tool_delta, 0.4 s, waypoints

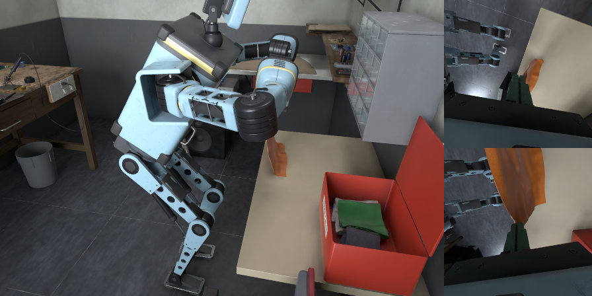R 150 477 1008, -12 99 4, 98 13 -18, 2. L 186 476 1226, -13 99 -6, 98 12 -14, 2. Base. Camera 672, 0 49 87, 100 0 0

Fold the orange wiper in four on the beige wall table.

R522468449502500505498 L519477446502499507498 B500500500
